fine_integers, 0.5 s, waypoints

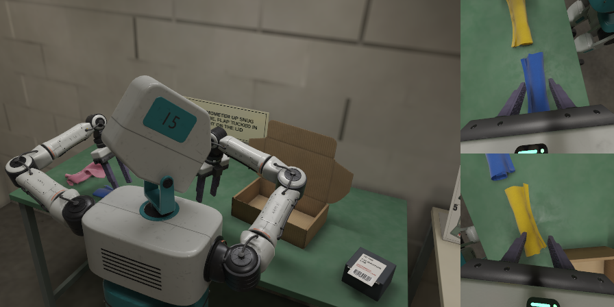R 453 40 101, 8 15 -99, 90 -44 0, 56. L 404 375 83, -2 -37 -93, -100 5 0, 61. Camera -617 -439 901, 83 31 -47, 37 -93 5
45326,4033,10067,-25828,-16165,-2194,5599,40401,37533,8344,19588,-20592,3792,6089

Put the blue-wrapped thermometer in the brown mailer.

42618,7270,7385,-21618,-21179,-1662,5899,40367,37534,7617,19605,-20594,3770,5789
